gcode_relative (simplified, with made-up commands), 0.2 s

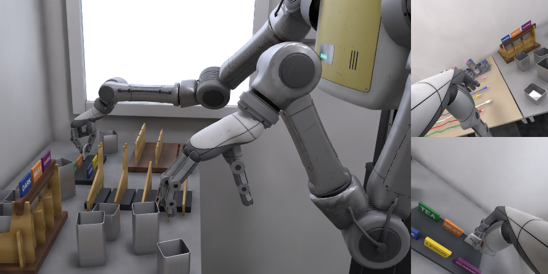R 666 -637 56, 0 0 -100, 98 -22 0, 1, tips 17 41 134, 26 58 136, 7 58 135, -11 44 65. L 445 199 261, 0 0 -100, -100 0 0, 104, tips 9 10 133, 25 -112 135, 6 -113 135, -11 -113 131. Base. Camera 599 777 560, -23 -92 -31, -97 23 4

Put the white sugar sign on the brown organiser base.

T1 G91 G1 X-11.6 Y3.5 Z29.5 A0.0 B0.0 C0.0 S0.0
T1 M100 (ring) 0.0 0.7 -1.9
